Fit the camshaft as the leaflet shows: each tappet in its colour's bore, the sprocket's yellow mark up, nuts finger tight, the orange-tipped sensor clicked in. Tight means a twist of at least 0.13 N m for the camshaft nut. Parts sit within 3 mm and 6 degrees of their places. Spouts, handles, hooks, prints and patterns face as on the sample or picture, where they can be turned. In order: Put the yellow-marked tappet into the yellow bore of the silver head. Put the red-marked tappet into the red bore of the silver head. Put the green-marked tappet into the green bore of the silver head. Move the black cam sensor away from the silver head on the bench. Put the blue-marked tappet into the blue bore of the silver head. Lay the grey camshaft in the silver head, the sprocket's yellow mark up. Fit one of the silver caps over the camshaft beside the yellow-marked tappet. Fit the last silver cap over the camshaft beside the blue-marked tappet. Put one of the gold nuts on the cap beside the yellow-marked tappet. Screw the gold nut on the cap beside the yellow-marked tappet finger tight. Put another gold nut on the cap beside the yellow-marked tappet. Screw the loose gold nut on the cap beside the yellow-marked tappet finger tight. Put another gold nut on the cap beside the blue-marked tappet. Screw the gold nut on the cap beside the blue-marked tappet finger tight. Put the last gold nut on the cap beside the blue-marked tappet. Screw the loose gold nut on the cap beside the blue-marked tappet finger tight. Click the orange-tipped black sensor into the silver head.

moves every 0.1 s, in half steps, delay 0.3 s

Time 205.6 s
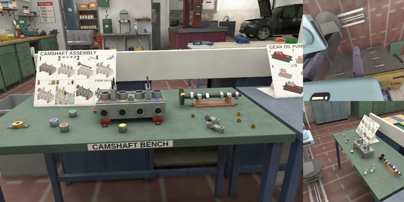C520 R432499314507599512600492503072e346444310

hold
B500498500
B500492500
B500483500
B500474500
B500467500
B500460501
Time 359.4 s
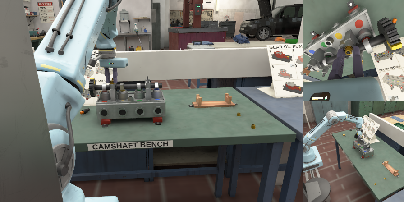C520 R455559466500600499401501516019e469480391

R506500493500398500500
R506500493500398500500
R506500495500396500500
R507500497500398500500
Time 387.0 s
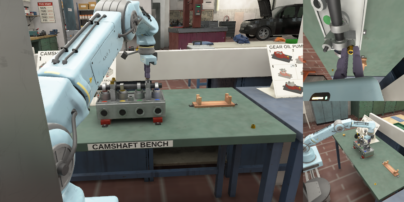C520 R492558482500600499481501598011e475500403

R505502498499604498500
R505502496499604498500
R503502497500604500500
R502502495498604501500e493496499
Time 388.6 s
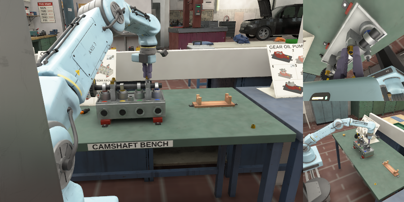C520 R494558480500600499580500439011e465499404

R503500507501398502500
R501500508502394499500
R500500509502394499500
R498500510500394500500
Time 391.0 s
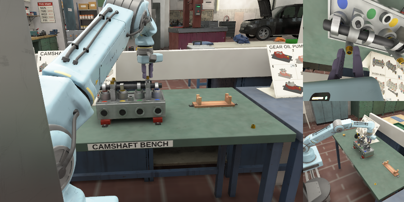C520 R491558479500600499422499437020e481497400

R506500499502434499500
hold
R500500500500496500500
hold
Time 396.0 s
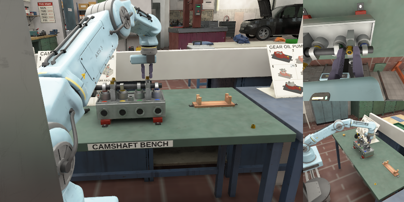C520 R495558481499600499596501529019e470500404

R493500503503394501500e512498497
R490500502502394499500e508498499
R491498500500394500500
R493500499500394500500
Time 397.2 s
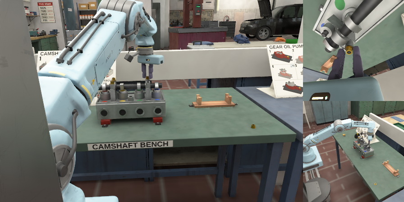C520 R491559482499600499409500541019e477499402

R503498492503396501500
R505498491501396502500e524498491
R506502493500398500500e525502493
R507502497500398500500
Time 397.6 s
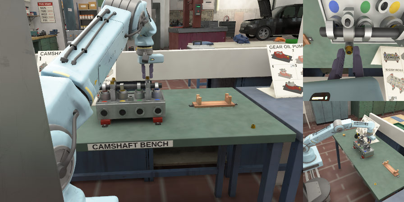C520 R491559480500600499407499463019e480497400

R507500497501402502500
R506500499501434502500
R502498499502474499500
R500500500
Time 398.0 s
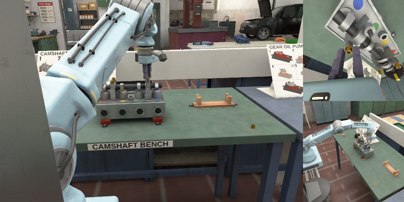C520 R492559478500600498460499408019e484497399

hold
hold
hold
R500500504500500500487
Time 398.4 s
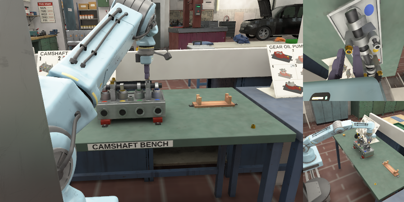C520 R492558478500600499489499401019e485497398

R501500506500508500500
R498502505498544501500
R496500502498580501500
R495500504500598500500
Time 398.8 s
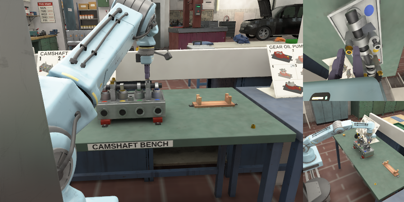C520 R493558479500600499489499401019e485497398

R495500504499602498500
R495500504499602498500
R498500505500600500500
R498500505498602501500
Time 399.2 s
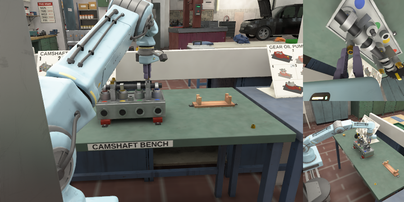C520 R492559479499600499442499418011e483498399

R498500505498604501500
R501500506497606499500e491508504
R501500506497604499500
R502500505500606500500
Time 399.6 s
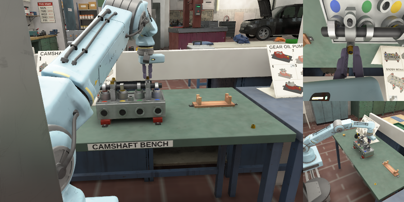C520 R491559480499600499402499482011e479498401

R502500505500606500500
R504500505500606500500
R503500503497606499500
R505500502497606499500
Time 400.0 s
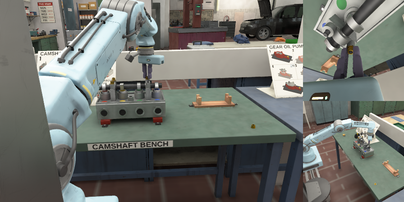C520 R492559481500600499419500558011e477499402

R504500500500606500500
R504500500500606500500
R504500498500606500500
R504502498498606501500
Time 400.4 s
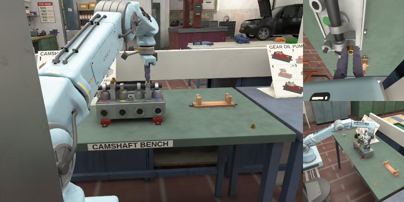C520 R493559482500600499486501599011e474500403

R503502497498604501500
R503502497497606499500
R500502496497606499500e491498500
R500502496499606498500
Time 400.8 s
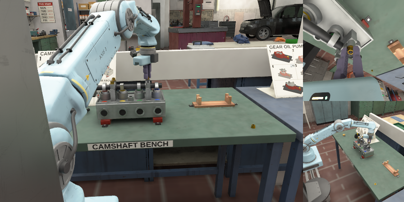C520 R494559482499600499562501579011e472500404

R498502496500606500500
R498502495500606500500
R496502495499604498500
R497502497497574499500
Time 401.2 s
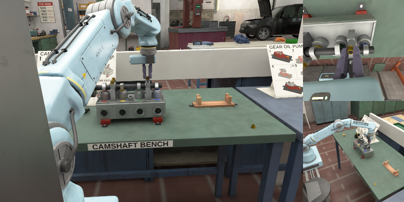C520 R494559481500600499598501521011e469499404

R497502499498530501500
R498502501500506500500
hold
R498502501500498500510
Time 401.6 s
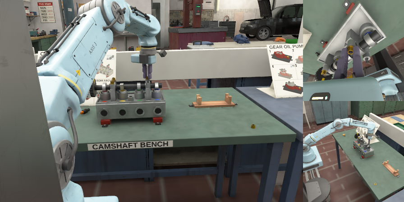C520 R494559480500600499582500443011e465499404

R500502500500498500508
R504502498
R504500500500472500500
R505500502500434500500
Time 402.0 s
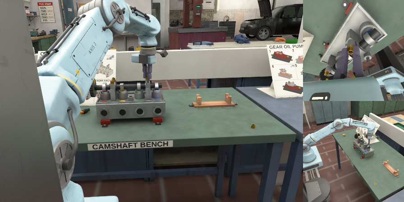C520 R494559480500600499580499441012e465499404

R504500505501414502500
R503500507503408501500
R501500508502408499500
R499500507500408500500
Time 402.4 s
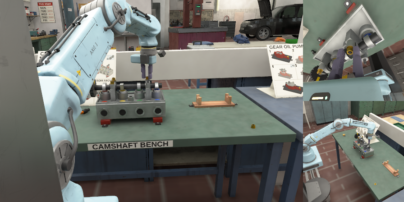C520 R495559480500600498592500461019e466499404

R499500507500408500500
R498500505500410500500
R496498506501410502500
R495500504501408502500
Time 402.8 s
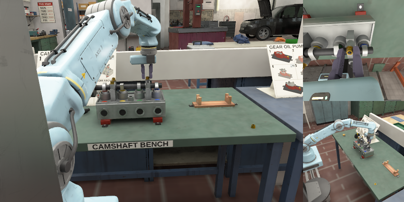C520 R495559481500600499595500530020e470500404

R493500503500408500500
R491500504500410500500
R495500502500436500500
R500500500500474500500
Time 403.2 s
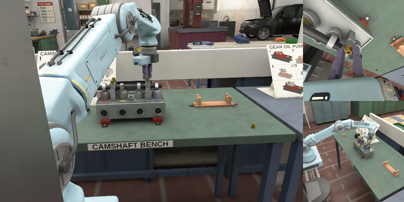C520 R494559483499600499554501584019e472502405

hold
R500502500
R499502498500500500487
R498500496
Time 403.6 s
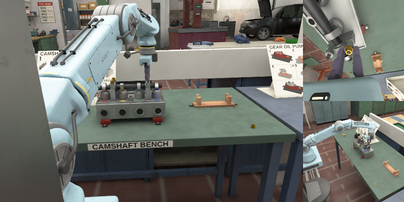C520 R493559483500600499511501599019e473502405

R500500496500502500500e507490492
R503498497500530500500
R504498500500572500500
R505500498499594498500
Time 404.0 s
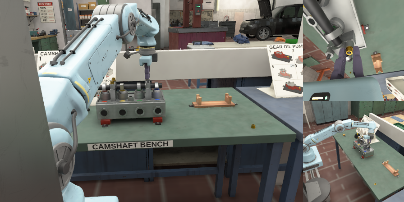C520 R493559483500600498511502599014e473502404

R505498498499600498500
R505500496500600500500
R503500497500598500500
R503500497499588498500
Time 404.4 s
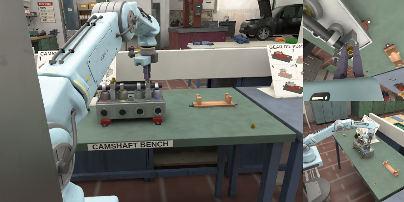C520 R494559482500600499552501585011e473500404

R501500497497574499500
R501500497498560501500
R501500497500546500500
R499500498500536500500
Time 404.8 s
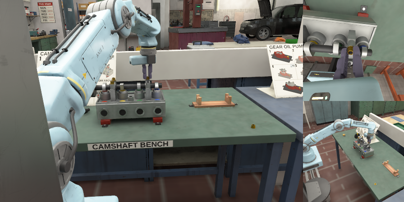C520 R494559481500600499596501530011e470499404

R499500498500528500500
R499500498500518500500
R500500500500508500500
hold
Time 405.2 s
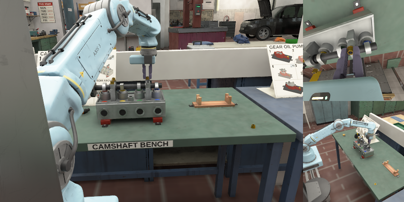C520 R494559481500600499600500494012e468499404

hold
R502500499500502500510
R506500499500502500508
hold
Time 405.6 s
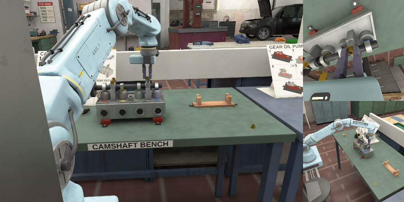C520 R495559480500600499599500486012e468499404

hold
hold
hold
hold
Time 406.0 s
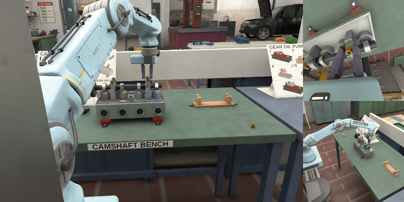C520 R495559480500600499599500486020e468499404

R502478499500500500505
R509458496
R536462483506500499500
R566482472512502497500
R585502466514502496500
R589518464514502498500e543464465
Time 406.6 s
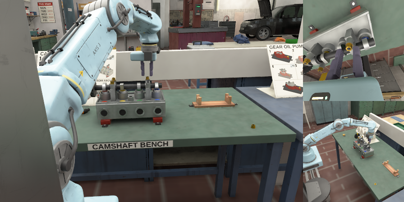C520 R496554480500600499599500486025e469498404

R589530464514502498500e546472466
R590532461515504495500e546478470
R589534464514502496500
R591534463514502498500
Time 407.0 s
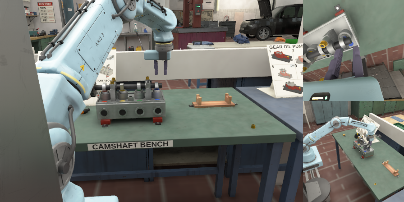C520 R513554473502600508599500484025e475489397

R589536464516502497500
R588536462516502497500
R588534462514502498500
R589534464514502496500
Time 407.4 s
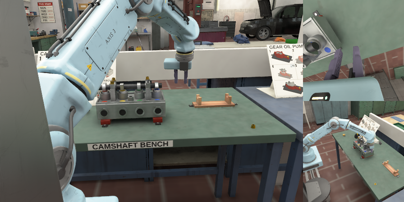C520 R532562465504598519598499482025e486486391

R587534465514502496500
R589534464514502498500
R591534463516502497500
R591534463516502497500
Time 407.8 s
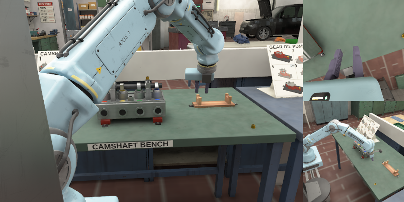C520 R552570456507595530598499481025e498488385

R588532462514502498500e571534457
R590534461514504498500e571540454
R586532463514502498500
R581532465514502498500
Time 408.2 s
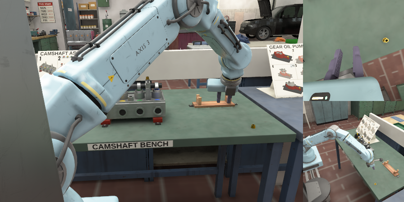C520 R571577448509591541598499479025e513493378

R565524473512502497500
R545516482508500499500
R523508492
R507504497502500499500
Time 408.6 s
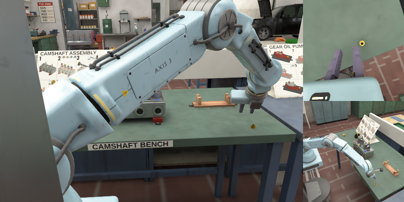C520 R590584440512586550597500477025e527503369

hold
hold
R497520508500502500500
R496540515
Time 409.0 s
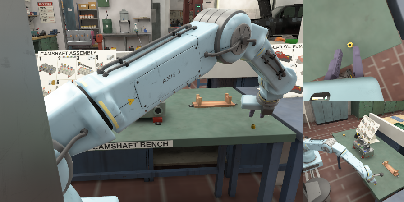C520 R596587438512584553597500477025e532508366

R496544515498502501500
R499534507
R497526503
R496526502
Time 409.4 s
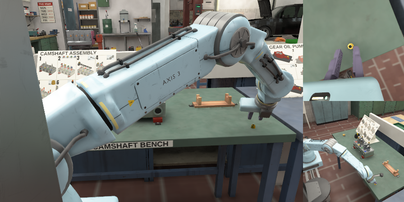C520 R596591439513584553597500476025e532510367

R498514501
hold
R500500500
hold
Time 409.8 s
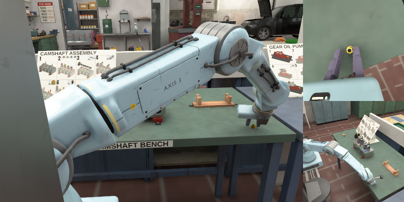C520 R595598440513584552597500476025e533515369

R498500501500500500482
hold
R496500502
hold
hold
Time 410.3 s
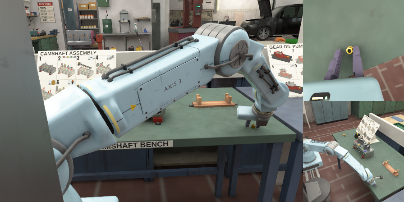C520 R595598440513584552597500476023e533515369

hold
R498494501
R493472503
R483450506500498500500
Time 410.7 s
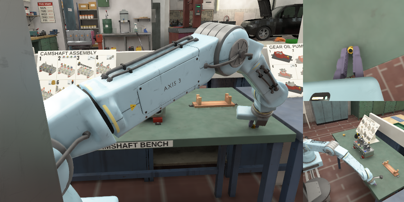C520 R595598440513584552597500476011e532515369

R453444513500492500500
R421452520498488501500
R404456526498484501500e461432500
R402458527497484499500e461438500
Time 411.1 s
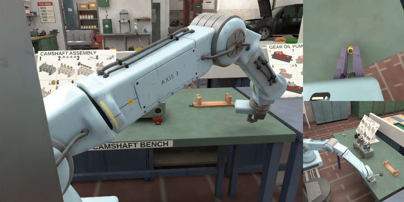C520 R592591441513584553597500477011e531510369

R405458523498484501500
R402458525498484501500
R402458527498484501500
R402458527498484501500
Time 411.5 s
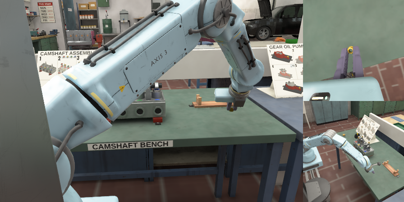C520 R572581447507585553599499488011e522495369

R404460526498486501500
R404460526498486501500
R404458526501484502500
R403458524501484502500
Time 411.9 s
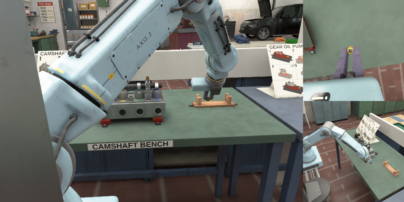C520 R550572453500585552600500500011e512484370

R403458524500484500500e456468500
R402458527500484500500
R404458526501484502500
R404460526501484502500
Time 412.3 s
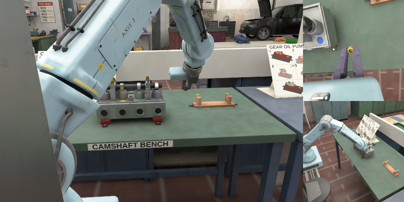C520 R529563458494585552599500512011e501476371

R406460525500486500500
R410462524501486502500
R433482517503490501500
R461502511502494499500
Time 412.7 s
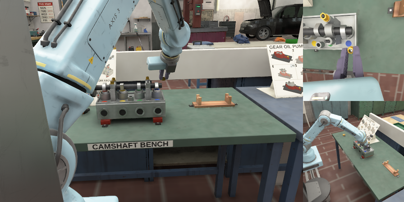C520 R508554464487585551597501524011e491470372

R483508506500496500500
R495504502
hold
hold
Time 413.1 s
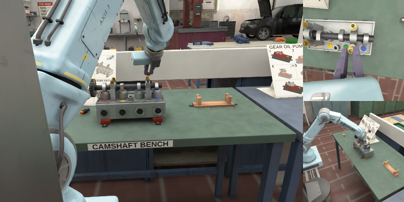C520 R495551468484585551595500530011e483467373

R500502500
R502508499
R500510500502500499500
R500512500
R500510500502500499500
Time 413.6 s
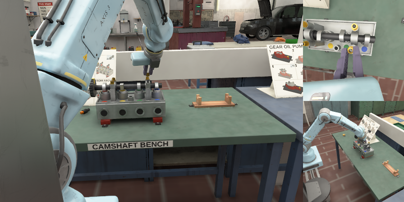C520 R495551468483584551595501530011e483468373

R500512500
R500512500
R502512499
R502510499
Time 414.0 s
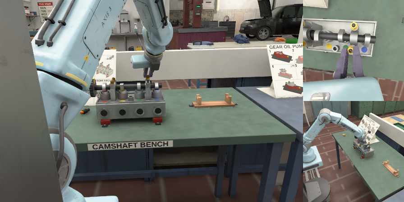C520 R495553468484584552595500530011e484468374

R500510500
R500510500
hold
R500500500
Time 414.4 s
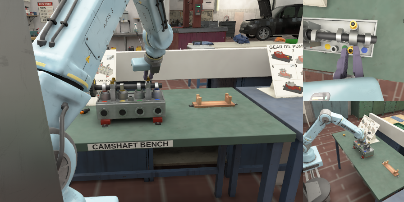C520 R495556468484584552595500530011e485469374

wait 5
R505500502500500500511
R508500503500494496500
R507500506496464476500
R495500504489432457500
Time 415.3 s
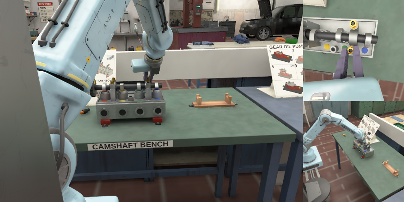C520 R495557468484584552595500530011e485470374

R489498505486416449500
R491500504483412453500
R493502503480408456500
R493502503481408463500
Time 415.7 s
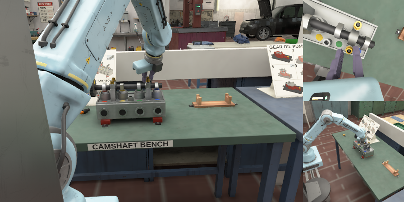C520 R495557469486590542577483562023e484471377

R492504501479406468500
R494504501477404473500
R493504499476406480500
R495504498477408484500e502536530
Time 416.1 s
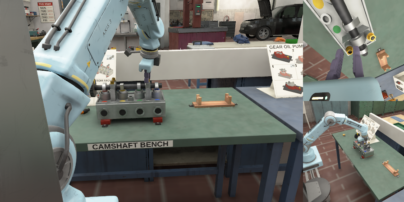C520 R493557469493598521512480597023e481476383

R494502496484404490500
R493502494494404496500
R494500492500402500500
R497500493500400500500
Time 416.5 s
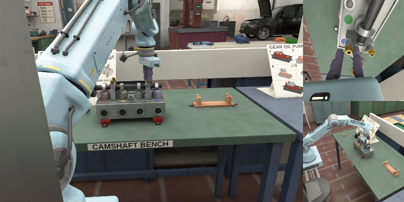C520 R492558469500600501442499581023e481483390

R499498492500402500500
R498500490500402500500e525500488
R500500491500402500500
R503500492500402500500
